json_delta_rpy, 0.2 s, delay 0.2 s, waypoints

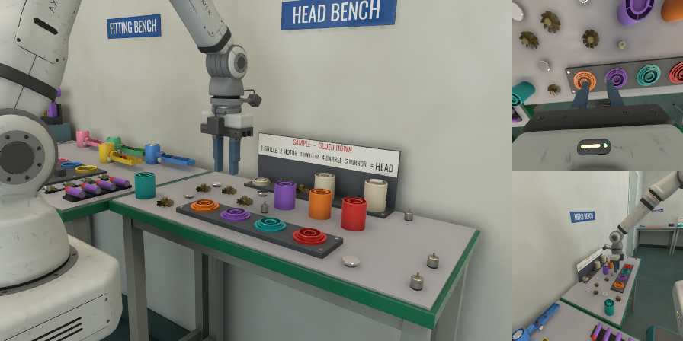R 505 4 107, -1 0 -100, 0 -100 0, 32. Camera -137 -569 315, 77 59 -24, 61 -79 2

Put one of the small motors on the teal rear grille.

{"arm": {"position": {"x": 53.1, "y": -85.3, "z": 10.0}, "rotation": {"roll": 0.3, "pitch": -0.2, "yaw": 0.0}}}
